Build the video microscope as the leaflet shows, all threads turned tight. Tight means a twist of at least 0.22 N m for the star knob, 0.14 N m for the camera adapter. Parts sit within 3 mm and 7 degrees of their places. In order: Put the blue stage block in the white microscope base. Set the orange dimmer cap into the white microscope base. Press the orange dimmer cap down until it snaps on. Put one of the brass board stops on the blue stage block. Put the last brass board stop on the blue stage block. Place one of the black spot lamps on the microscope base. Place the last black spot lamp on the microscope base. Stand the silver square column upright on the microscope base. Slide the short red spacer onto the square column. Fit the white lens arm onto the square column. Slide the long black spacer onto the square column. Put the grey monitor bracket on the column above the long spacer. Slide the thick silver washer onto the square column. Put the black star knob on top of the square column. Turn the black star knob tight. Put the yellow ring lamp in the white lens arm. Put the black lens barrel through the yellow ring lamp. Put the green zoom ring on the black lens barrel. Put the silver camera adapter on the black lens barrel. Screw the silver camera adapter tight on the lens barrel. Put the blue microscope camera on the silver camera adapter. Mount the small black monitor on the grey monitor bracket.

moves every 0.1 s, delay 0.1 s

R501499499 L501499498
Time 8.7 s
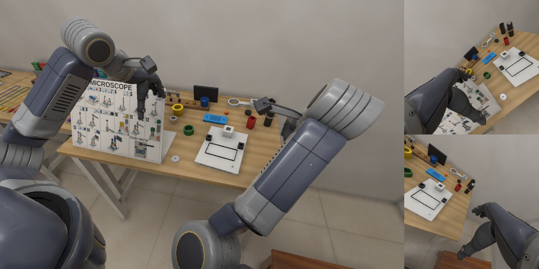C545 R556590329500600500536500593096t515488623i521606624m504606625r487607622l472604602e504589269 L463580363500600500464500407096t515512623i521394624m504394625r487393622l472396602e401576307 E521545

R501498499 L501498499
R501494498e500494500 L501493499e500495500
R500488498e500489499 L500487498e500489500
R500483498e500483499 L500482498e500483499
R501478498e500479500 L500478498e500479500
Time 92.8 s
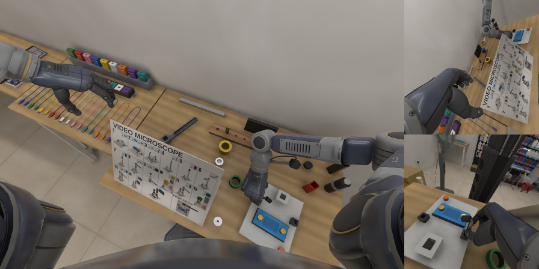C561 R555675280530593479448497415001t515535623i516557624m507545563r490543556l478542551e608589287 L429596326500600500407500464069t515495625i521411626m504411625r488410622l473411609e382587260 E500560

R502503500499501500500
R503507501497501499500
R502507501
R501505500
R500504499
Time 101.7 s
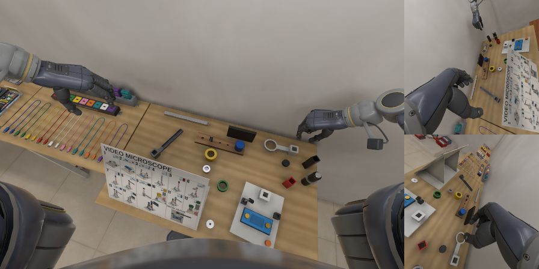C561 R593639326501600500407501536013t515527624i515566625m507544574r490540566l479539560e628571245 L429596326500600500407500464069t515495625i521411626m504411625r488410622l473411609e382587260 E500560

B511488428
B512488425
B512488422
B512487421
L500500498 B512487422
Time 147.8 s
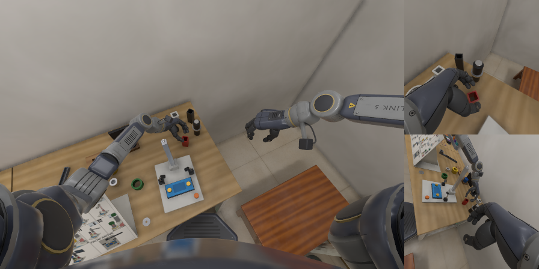C561 R551639326500600500407500537033t515523624i524570625m506570625r490540566l479539559e620540276 L479691357552581471477481405043t515482624i524424625m506424625r490460566l479461559e424621276 E500560

R497500499
hold
hold
hold
L499506499
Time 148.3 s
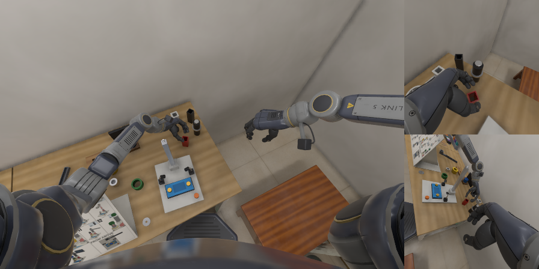C561 R551639326500600500407500537033t515523624i524570625m506570625r490540566l479539559e620540277 L480691357552581471477481405043t515482624i524424625m506424625r490460566l479461559e424621276 E500560

L499515498
L500521498
L500523499t500496500i500504500m500504500
L499520500t500495500
L499515499t500495500i500505500m500504500
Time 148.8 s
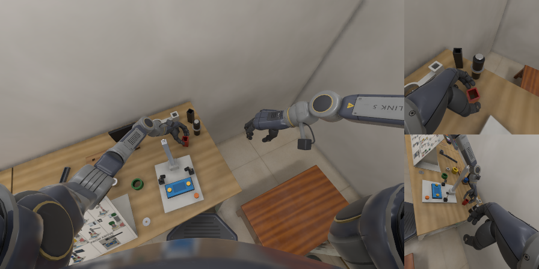C561 R551639326500600500407500537033t515523624i524570625m506570625r490540566l479539559e620540277 L480699357552581471476481405041t515482624i524425625m506425625r490460566l479461559e428621279 E500560

L499508499t500496500i500504500m500504500
L499502499500499500500t500499500i500501500m500501500
Lt501492498i499503499m500504499r500500498l500500499
Lt501484496i499507498m500507498r500500497l500500497
Lt502479494i499510498m500510497r500500497
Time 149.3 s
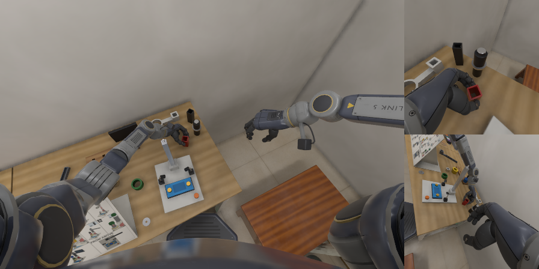C561 R551639326500600500407500537033t515523624i524570625m506570625r490540566l479539559e620540277 L479704357552581471477481405031t515476624i524430625m506430625r490460566l479461559e430620281 E500560

Lt501482495r500500497l501500498
Lt501482495i499510498m500510497r500500497l501499498
L500499498r500500497l500500498
Lr500500497l500500498
Lr500500497l500500498
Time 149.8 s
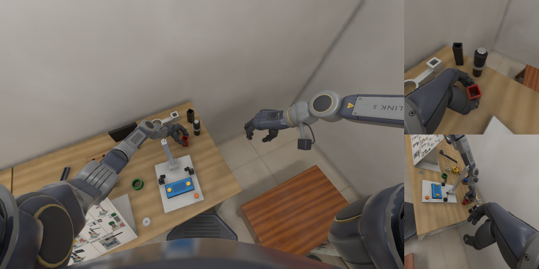C561 R551639326500600500407500537033t515523624i524570625m506570625r490540566l479539559e620540277 L479704357552581472477481405026t515473624i524432625m507431625r490460561l479460555e430621281 E500560

L500497499
L500487499r500499498l500499498
L499476499e486499493
L498470497500502500500e483498492
L498466495500504500500r499499499l500499499e485498492
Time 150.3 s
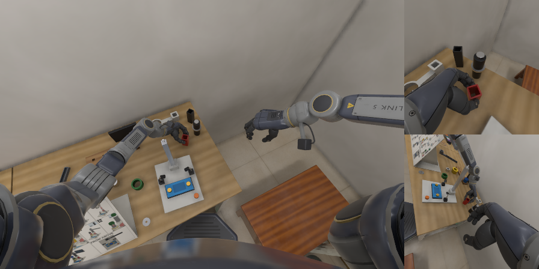C561 R551639326500600500407500537033t515523624i524570625m506570625r490540566l479539559e620540276 L479699357552581472477481404026t515473624i524432625m507431625r490459558l479459552e427621278 E500560

L497460492501507499500e485498493
L496454489501510499500
L495451488500512500500r500498499
L495450487500513500500
L496449487500513499500e483489505
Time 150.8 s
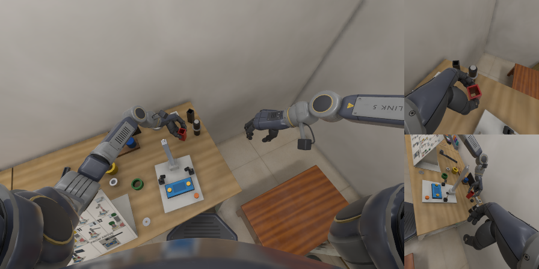C561 R551639326500600500407500537033t515523624i524570625m506570625r490540566l479539559e620540277 L478676353547581466464482408026t515473624i524432625m507431625r490458556l478458551e419620274 E500560

L496449487500513499500
L495450486500513499500
L495450485500514499500
L495451483500516499500e486482514
L494452481500518499500e486480516
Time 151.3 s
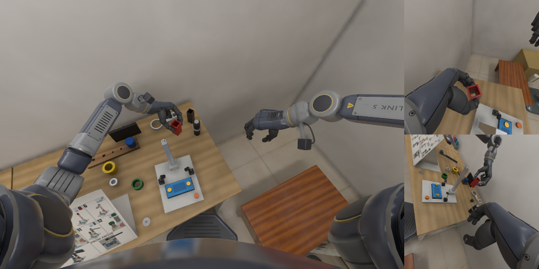C561 R551639326500600500407500537033t515523624i524570625m506570625r490540566l479539559e620540277 L475652346539581457445483418026t515473624i524432625m507431625r490457556l478458551e411614276 E500560

L492455478500522499500e488479517
L491458475500525499500e490480517
L491467472500527499500e493483515
L492478471500527498500e497487513
L494491477500522498500
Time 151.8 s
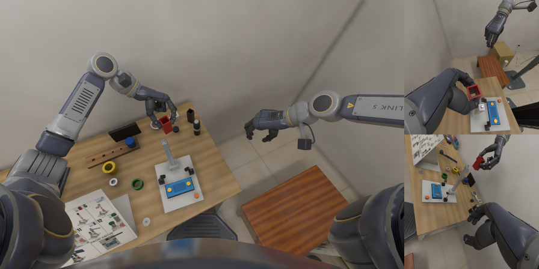C561 R551639326500600500407500537033t515523624i524570625m506570625r490540566l479539559e620540277 L470628334520581446418484446026t515473624i524432625m507431625r490457556l478458551e404604283 E500560

L496503485500515499500
L498512492
L499515497499502500500
L499510499
hold
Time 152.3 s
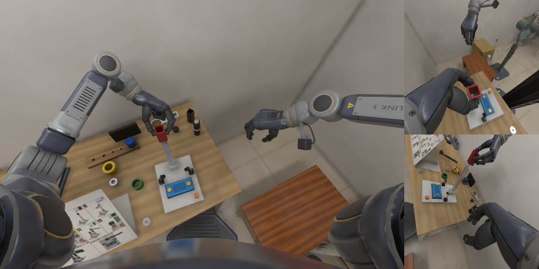C561 R551639326500600500407500537033t515523624i524570625m506570625r490540566l479539559e620540277 L467629325505581441405485472026t515473624i524432625m507431625r490457556l478458551e405603284 E500560

hold
hold
L500508499501499500500t503482495
L499515499
L499513498
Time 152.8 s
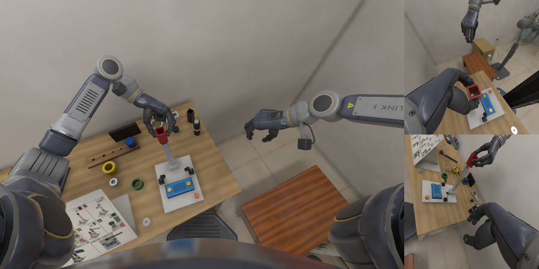C561 R551639326500600500407500537033t515523624i524570625m506570625r490540566l479539559e620540277 L467632326505581442405485471026t516473624i524432625m507432625r490457556l478458551e405604284 E500560

L499507499
L499504499
L500503499
L500503498
L500503498
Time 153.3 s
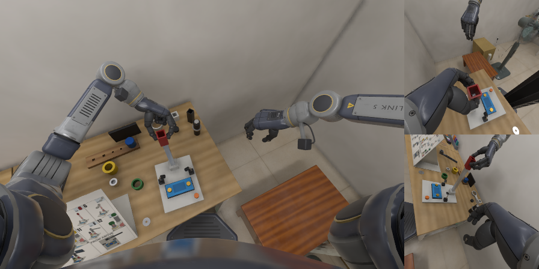C561 R551639326500600500407500537033t515523624i524570625m506570625r490540566l479539559e620540277 L467636326505581442405486471026t516473624i524432625m507432625r490457556l478458551e406606282 E500560

L500502499
hold
hold
hold
L499510498
L499521498e502504496
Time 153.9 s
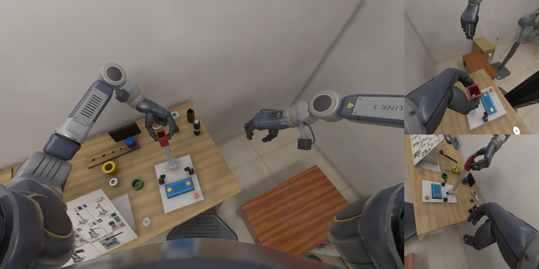C561 R551639326500600500407500537033t515523624i524570625m506570625r490540566l479539559e620540277 L467637325505581442405486471026t516473624i524432625m507432625r490457556l478458551e406606282 E500560

L500529499t501482495e503505496
L500533499e506507496
L500536498e507508496
L500536499
L500536499
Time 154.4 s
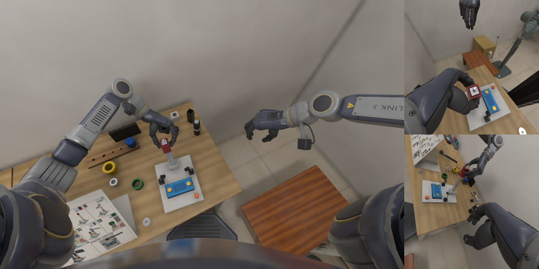C561 R551639326500600500407500537033t515523624i524570625m506570625r490540566l479539559e620540277 L467653325506581442405486471026t516473624i524432625m507432625r490457556l478458551e408610279 E500560

L500535499501499500500
L499535499
L499535499
L500535499
L500535499e510501508
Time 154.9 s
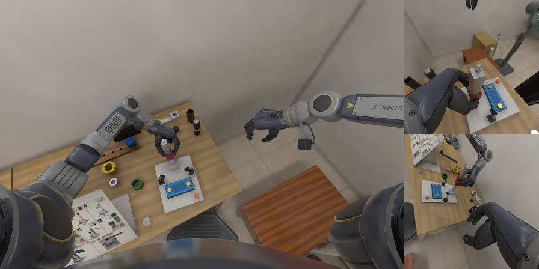C561 R551639326500600500407500537033t515523624i524570625m506570625r490540566l479539559e620540277 L467673325506581442406486470026t516473624i524432625m507432625r490457556l478458551e414614279 E500560

L500533499
L500529499
L500521498
L500512498
L500505499
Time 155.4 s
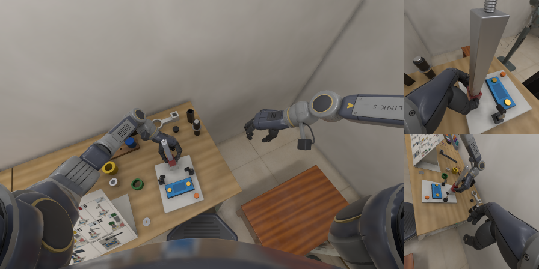C561 R551639326500600500407500537033t515523624i524570625m506570625r490540566l479539559e620540277 L467689325506581442406486470026t516473624i524432625m507432625r490457556l478458551e419615282 E500560

hold
hold
hold
Lt500486496i500506498m499507497
Lt500495499i500502499m500503499
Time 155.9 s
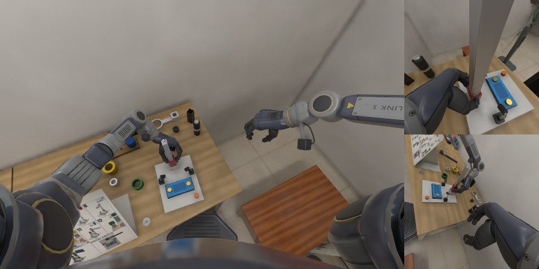C561 R551639326500600500407500537033t515523624i524570625m506570625r490540566l479539559e620540277 L467691326506581442406486470026t516473624i524433625m507432625r490457556l478458551e420615283 E500560

Lt500501500i500499500m500499500
L499500498t500502500i500498500m500498500
Lt500503500i500497500m500497500
Lt500504500i500496500m500496500
Lt500506500i500494500m500494500r500502503l501502502
Lr500503504l501503503
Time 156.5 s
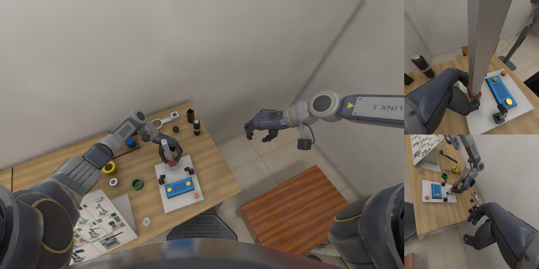C561 R551639326500600500407500537033t515523624i524570625m506570625r490540566l479539559e620540277 L467691325506581442406486470034t515477624i524429625m507428625r490457556l478458551e420615282 E500560

Lr500500505l500501504
Lr500500503l500501503
Lr500500502
Lr500500502l500500502
Lr500500502l500500502
Lr500500502
Lr500500502l501500502
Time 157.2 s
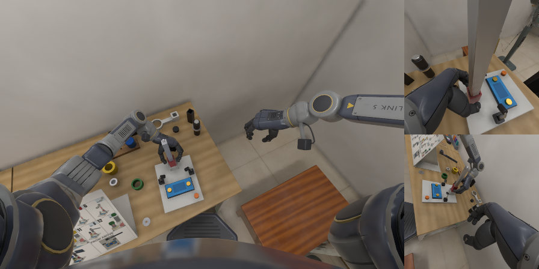C561 R551639326500600500407500537033t515523624i524570625m506570625r490540566l479539559e620540277 L467691325506581442406486470043t515482624i524424625m507424625r490459563l478461557e420615282 E500560

Lr500500502
Ll501500502
R502499499 L500498500r500501501l500500501
R512499499 L499489506r500501501
R525499499 L498480513
R537500498 L495474515501499500500
R544500498 L490471512501497500500t500499500i500501500m500502500
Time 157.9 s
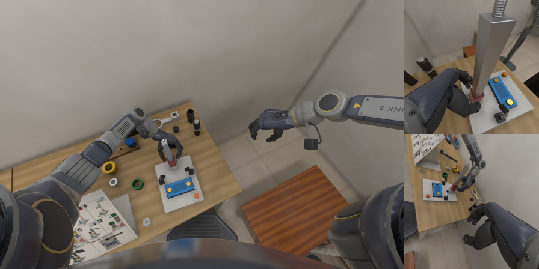C561 R556639326500600500407500537033t515523624i524570625m506570625r490540566l479539559e623542272 L467687328506581442406486470043t515482624i524424625m507424625r490460566l479461560e420614284 E500560

R546499499 L478468506502493500500t500495500i499502500r500500499e478495490
R546499499 L467467500503490500500t500499500r499500500
R546499498 L461467496504489501500t500494499i500502500m500502499r500500499l500500499
R546500498 L460467496504488501500t500501500i500500501m500500501r500500501l501500500
R546500499 L460466496504487501500m500500501
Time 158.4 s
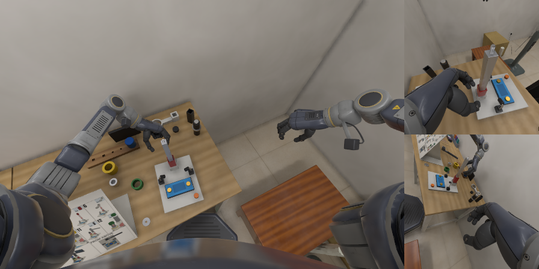C561 R578639326499600500407499537033t515523624i524570625m506570625r490540566l479539559e627547257 L456672332512584447410487459039t515480624i523426625m506425625r490460566l479461560e408612275 E500560

R547500500 L461467496505486502500e483498471
R547500500 L463469495506482503500e487500466
R543500499 L468473493507477504500e495506461
R535499499 L484488492507474505500
R525499499 L500503491507473506500
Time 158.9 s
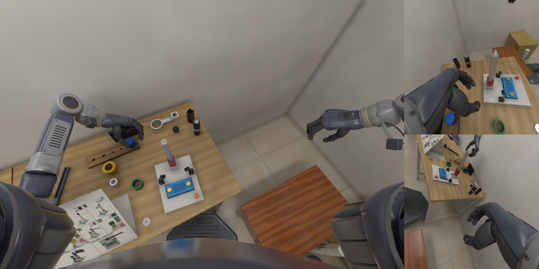C561 R604639326499600500407499537033t515523624i524570625m506570625r490540566l479539559e629552252 L435654331522590462427489432039t515480624i523426626m507426626r490460566l479461560e401614256 E500560

R513500499 L509508493506477506500
L510507496504484505500
L506505499502492503500
hold
hold
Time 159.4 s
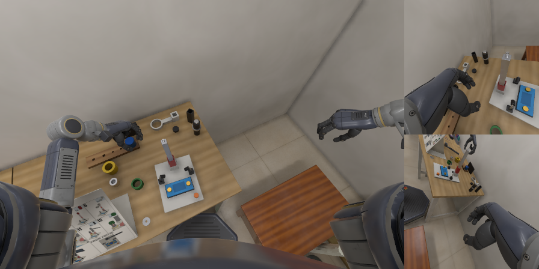C560 R614639326499600500407499537033t515523624i524570625m506570625r490540566l479539559e628553253 L436656329525595482461493408039t515480624i523426626m507426626r490460566l479461560e415624241 E500560

L499500498
hold
hold
hold
R501499499
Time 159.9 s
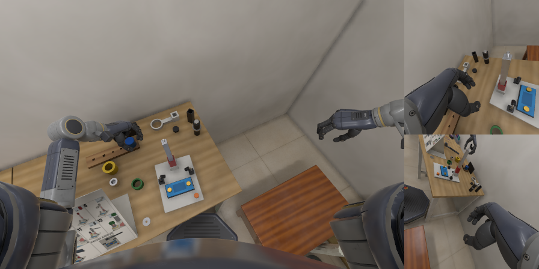C561 R614639326500600500407500537033t515523624i524570625m506570625r490540566l479539559e629553253 L436656329524595482461493408039t515480624i523426626m507426626r490460566l479461560e415624240 E500560

hold
hold
L499500498
hold
B502503500
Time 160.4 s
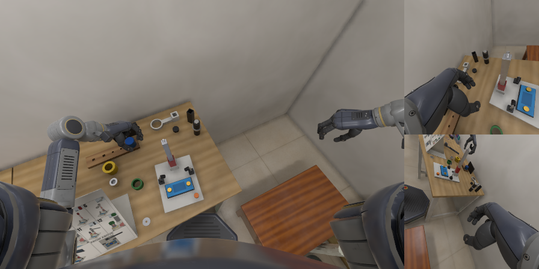C561 R614639326500600500407500537033t515523624i524570625m506570625r490540566l479539559e629553253 L436656329524595482461492408039t515480624i523426626m507426626r490460566l479461560e415624240 E500560

B509511500
B518522500
B527533500
R492498504 B533541500
B537545499
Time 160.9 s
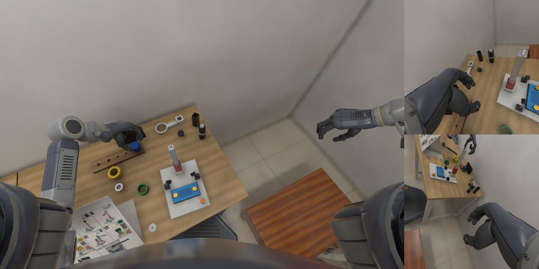C560 R612639327499600501407499537033t515523624i524570625m506570625r490540566l479539559e626553255 L435655330524595482461493408039t515480624i523426626m507426626r490460566l479461560e412624243 E500560

B536545499
L502499499 B533541500
R505500496500500500500 B527533500
B519523500
B509511500
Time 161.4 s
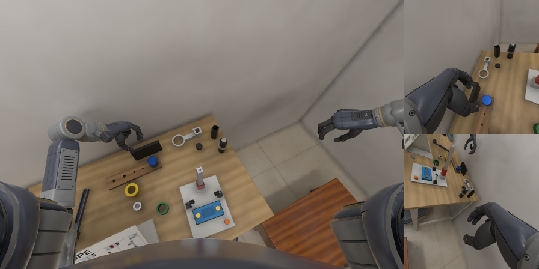C561 R615638325501600500407501537033t515523624i524570625m506570625r490540566l479539559e632553250 L437656328525595482461492408039t515480624i523426626m507426626r490460566l479461560e419624238 E500560

hold
hold
hold
R498500500
hold
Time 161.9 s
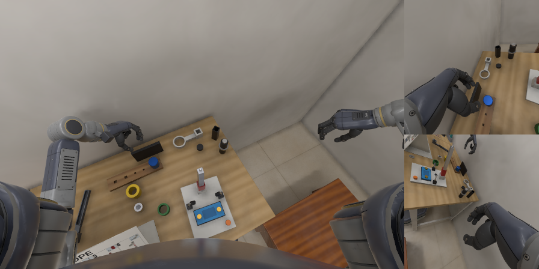C560 R614639326500600500407500537033t515523624i524570625m506570625r490540566l479539559e627553254 L436655329524595482461493408039t515480624i523426626m507426626r490460566l479461560e414624241 E500560

hold
hold
hold
hold
L503498499500499500500
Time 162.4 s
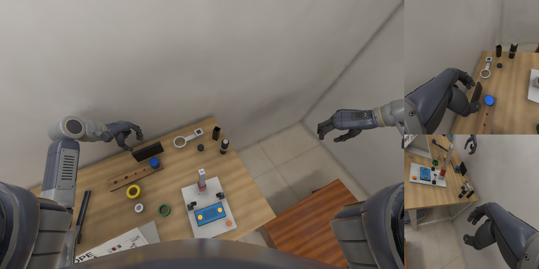C561 R614639326500600500407500537033t515523624i524570625m506570625r490540566l479539559e629553252 L437656329525595482461492408039t515480624i523426626m507426626r490460566l479461560e416624240 E500560

L512496507501494502500
L523494517503488504500
L534494524503483506500
L542497527503480507500
L544504528503479507500
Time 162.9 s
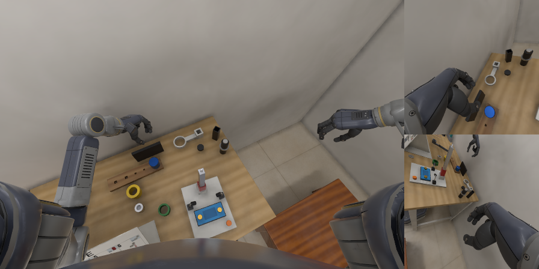C561 R614639326500600500407500537033t515523624i524570625m506570625r490540566l479539559e629553253 L448654337521597489481493402039t515480624i523426626m507426626r490460566l479461560e420626243 E500560

L543512528503480507500
L539522526503481507500
L535531524502482506500
L531538522502484506500
L528542520501486506500e508492539
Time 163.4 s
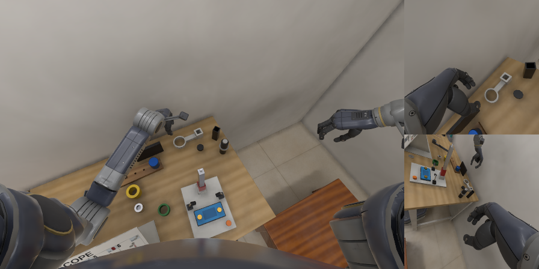C561 R614639326500600500407500537033t515523624i524570625m506570625r490540566l479539559e628553253 L470665352511599498517497401039t515480624i523426626m507426626r490460566l479461560e426627259 E500560

L526544518501487505500e512490541
L523545517500487504500e520489542
L523546516500488504500e529487541
L521544515500489504500e536485538
L513537510500493502500e531489526
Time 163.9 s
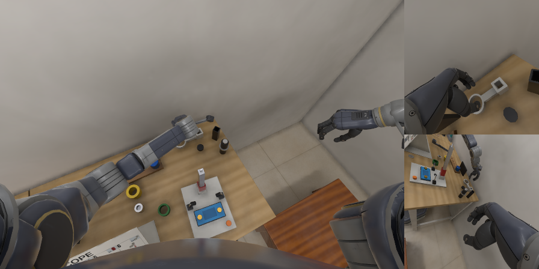C561 R614639326500600500407500537033t515523624i524570625m506570625r490540566l479539559e628553252 L482687361502600500537499407039t515480624i523426626m507426626r490460566l479461560e436622281 E500560

L504528504501497501500e521493513
L499515500501499500500
L498504498
L498500498
hold
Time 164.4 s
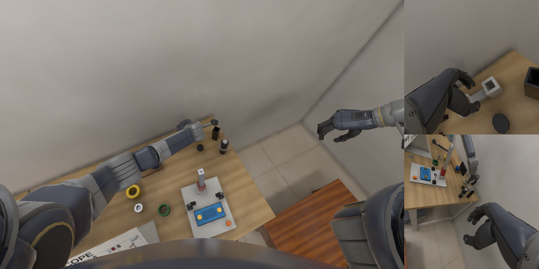C561 R614639326500600500407500537033t515523624i524570625m506570625r490540566l479539559e628553252 L486700364500600500543500410039t515480624i523426626m507426626r490460566l479461560e446619288 E500560

L499500499
L499505500
L498511500500499500500
L497516500
L498518499t500497501i500505500m500505500
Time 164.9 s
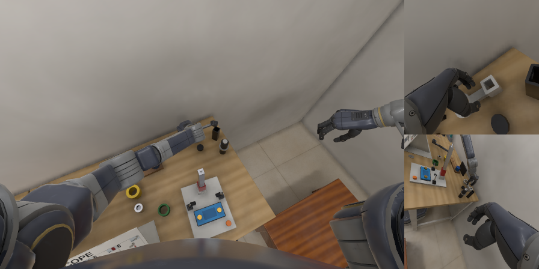C561 R614639326500600500407500537033t515523624i524570625m506570625r490540566l479539559e628553252 L486704364500600500544500410039t515480624i523426626m507426626r490460566l479461560e447619288 E500560

L499515499t500491501i500506500m500506500
L499511499t500496500i500506499m500506499
L499505499t500494500i500506500m500506500
Lt500496499i500503499m500502499r500500499
Lt501486496i500506498m500505498r500500497l500500498
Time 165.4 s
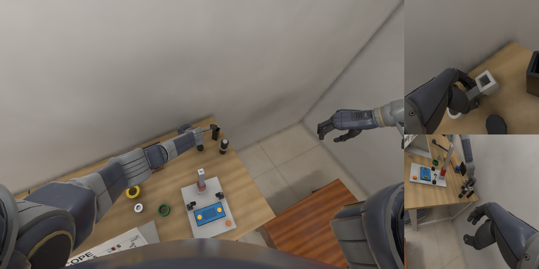C561 R614639326500600500407500537033t515523624i524570625m506570625r490540566l479539559e628553252 L485710365500600500544500410024t515473625i523434626m506434625r490460566l479461560e453617290 E500560

Lt500498500i500505500m500505500r500500499l499500500
Li500499500m500500501r500500501
L499499499t501489497i499505498m499505498r500499500l500500499
Lt502475491i499509496m499509495r500500497l501499497
Lt503470488i498513496m499513494
Li498513496r500500497l501499497
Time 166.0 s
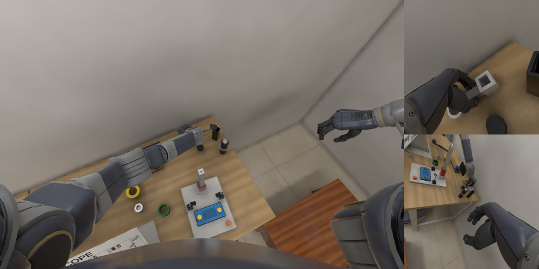C561 R614639326500600500407500537033t515523624i524570625m506570625r490540566l479539559e628553252 L485711365500600500544500410019t515470624i524436624m506435625r490460564l478461558e453617290 E500560

Li498514496m500514495r500500497
Ll500500498
Lr500500497l500500498
hold
Lm499513494r500499497l500499498
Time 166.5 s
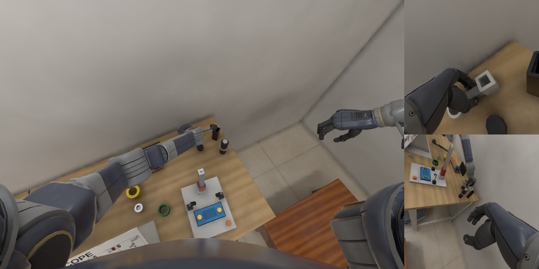C561 R614639326500600500407500537033t515523624i524570625m506570625r490540566l479539559e628553252 L485710365500600500544500410018t515469624i523436625m507436625r490460560l479460554e453617290 E500560

hold
hold
L498499499r500499499l500499499
L497499500
hold
Lr499499499
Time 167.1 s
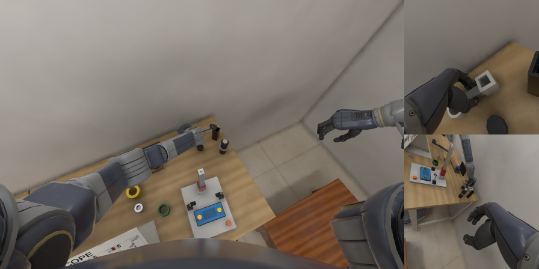C561 R614639326500600500407500537033t515523624i524570625m506570625r490540566l479539559e628553252 L485710365500600500544500410018t515469624i523436625m507436625r490458557l478458551e452617290 E500560

hold
L499497498
L500488498
L499477498
L497469497500497500500
L495465493500492500500
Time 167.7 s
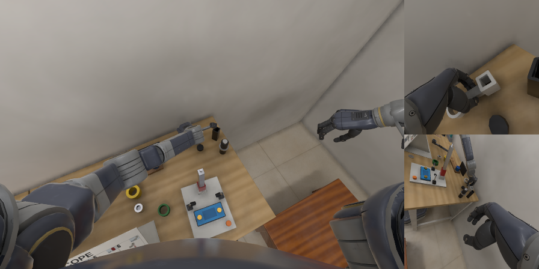C561 R614639326500600500407500537033t515523624i524570625m506570625r490540566l479539559e628553252 L485706364500600500544500410018t515469624i523436625m507436625r490458556l478458551e448618288 E500560

L492461486500485500500e487504494
L489457481500479500500
L488455478500476500500
L488454478500475500500
L487455478499475500500
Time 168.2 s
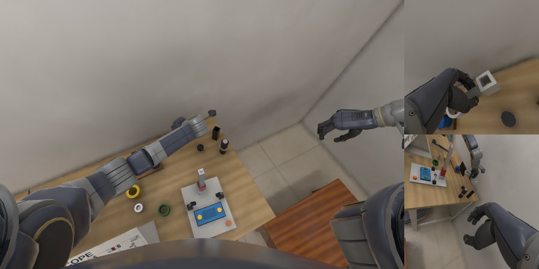C561 R614639326500600500407500537033t515523624i524570625m506570625r490540566l479539559e628553252 L481684357500600500569500427018t515469624i523436625m507436625r490458556l478458551e442621284 E500560

L487457478499476500500
L490464482500480500500
L493474487500485501500e502496507
L496486493500492501500
L498495497
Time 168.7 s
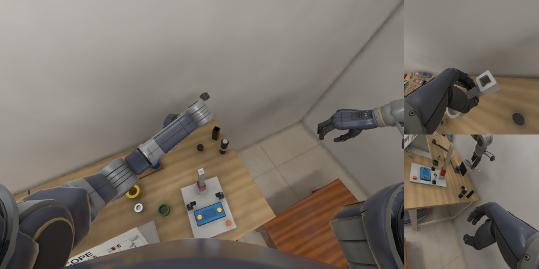C561 R614639326500600500407500537033t515523624i524570625m506570625r490540566l479539559e628553252 L475664348500600500591500459018t515469624i523436625m507436625r490458556l478458551e442621284 E500560

hold
L499499499
B499499501
B492494505
B480485512
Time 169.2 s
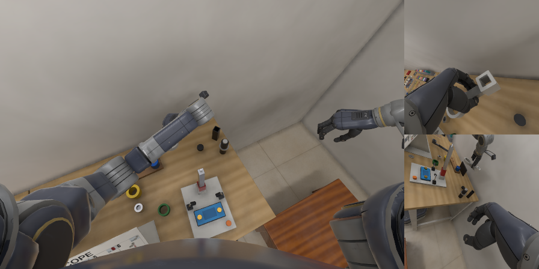C561 R614639325500600500407500537033t515523624i524570625m506570625r490540566l479539559e628553252 L475663347500600500592500461018t515469624i523436625m507436625r490458556l478458551e443621284 E500560

B470477518
B466474520
B470477518
B481485511
hold
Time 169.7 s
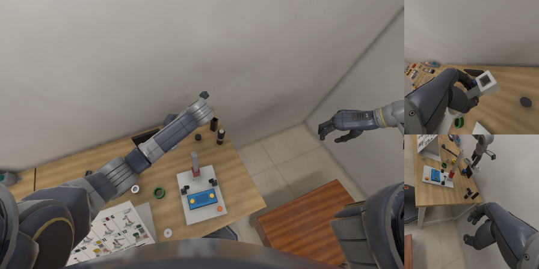C560 R613639326500600501407499537033t515523624i524570625m506570625r490540566l479539559e626553255 L475662348499600501592501461018t515469624i523436625m507436625r490458556l478458551e440621288 E500560

hold
hold
hold
hold
L505495491501500500500
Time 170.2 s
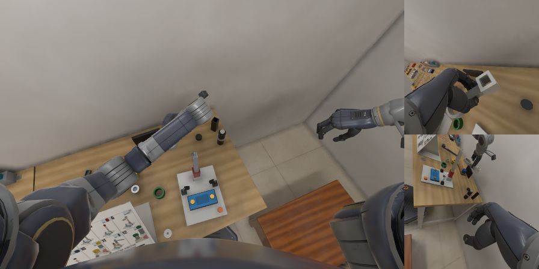C561 R614639325500600499407501536033t515523624i524570625m506570625r490540566l479539559e630552250 L475663346500600499592500461018t516469624i523436625m507436625r490458556l478458551e444621282 E500560

hold
hold
hold
hold
R498499499 L500489490500498500500
